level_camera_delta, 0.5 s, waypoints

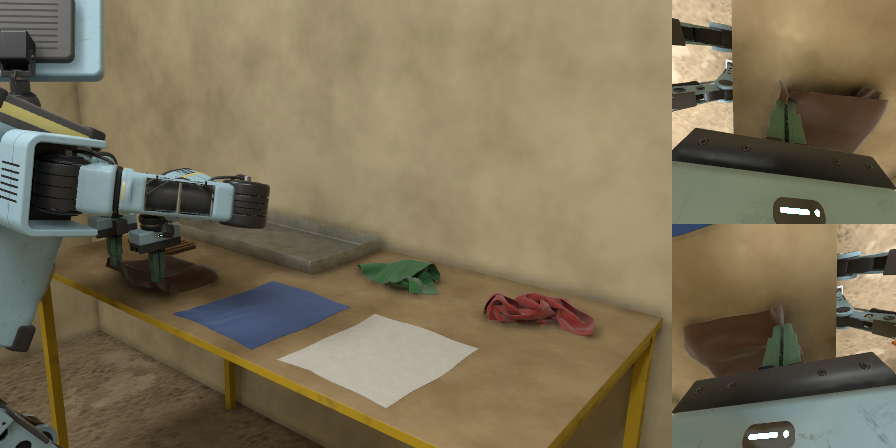R -423 516 1437, 0 100 0, -65 0 -76, 2. L -563 515 1555, 0 100 -1, 65 0 76, 2. Base. Camera 1366, 0 26 97, 100 -1 0

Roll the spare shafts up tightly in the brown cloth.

R500524500500500500498 L500524501500500500498
